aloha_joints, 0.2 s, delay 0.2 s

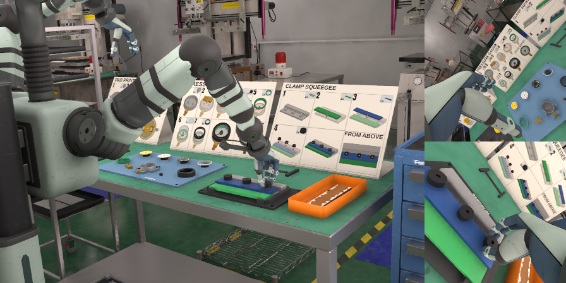R joints 156 46 -8 114 12 2 -48, 483 -379 848, -1 0 -100, 100 7 -1, 18, tips 12 24 104, 20 54 105, 6 56 105, -9 36 47. L joints 169 17 57 85 75 -41 -28, 442 122 1219, 0 0 -100, -100 0 0, 81, tips 13 10 103, 18 -89 104, 3 -89 105, -11 -90 102. Torso joints 626. Base. Camera -611 -1126 1298, 74 63 -24, 64 -77 -6
[2.954, 0.295, 0.987, 1.489, 1.312, -0.722, -0.492, 1.00, 0.013, 0.010, 0.103, 0.018, -0.089, 0.104, 0.003, -0.089, 0.105, -0.011, -0.090, 0.102, 2.724, 0.810, -0.132, 1.992, 0.212, 0.031, -0.832, 0.23, 0.012, 0.024, 0.104, 0.020, 0.054, 0.105, 0.006, 0.056, 0.105, -0.009, 0.036, 0.047, 0.626, 0.000, 0.000, 0.000]

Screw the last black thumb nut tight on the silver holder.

[2.955, 0.295, 0.988, 1.491, 1.312, -0.722, -0.490, 1.00, 0.013, 0.010, 0.103, 0.018, -0.089, 0.104, 0.003, -0.089, 0.105, -0.011, -0.090, 0.102, 2.527, 0.498, 0.111, 2.037, 0.721, 0.202, 0.301, 0.04, 0.017, 0.040, 0.099, 0.019, 0.050, 0.103, 0.005, 0.045, 0.101, -0.009, 0.036, 0.047, 0.626, 0.000, 0.000, 0.000]
